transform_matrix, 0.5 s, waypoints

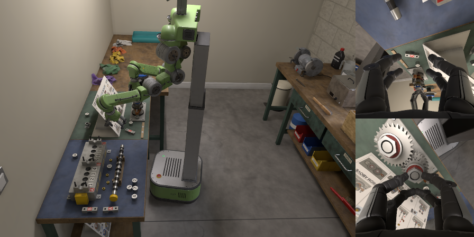R 341 36 963, 0 0 -100, -86 51 0, 23, tips 18 -19 147, 18 20 147, -18 6 141, -18 -4 141. L 373 373 972, -8 -41 -91, 98 -21 0, 55, tips 19 36 146, 18 -36 146, -18 -35 146, -18 35 147. Base. Camera -121 1704 2023, 7 -81 -58, -99 -11 5
right matrix: -0.509 -0.861 0.001 0.341 -0.861 0.509 0.000 0.036 -0.001 -0.001 -1.000 0.963; gripper: 0.023; thumb: 0.018 -0.019 0.147; index: 0.018 0.020 0.147; middle: -0.018 0.006 0.141; ring: -0.018 -0.004 0.141
left matrix: 0.192 0.978 -0.085 0.373 0.885 -0.210 -0.415 0.373 -0.423 0.004 -0.906 0.972; gripper: 0.055; thumb: 0.019 0.036 0.146; index: 0.018 -0.036 0.146; middle: -0.018 -0.035 0.146; ring: -0.018 0.035 0.147
base: 0.000 0.000 0.000

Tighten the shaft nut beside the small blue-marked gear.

right matrix: -0.999 0.047 0.000 0.349 0.047 0.999 -0.001 0.020 0.000 -0.001 -1.000 0.963; gripper: 0.008; thumb: 0.019 0.016 0.127; index: 0.018 -0.027 0.116; middle: -0.018 -0.022 0.122; ring: -0.018 0.024 0.122
left matrix: 0.192 0.978 -0.085 0.373 0.886 -0.210 -0.414 0.373 -0.423 0.004 -0.906 0.972; thumb: 0.019 0.035 0.146; index: 0.018 -0.035 0.146; ring: -0.018 0.034 0.147
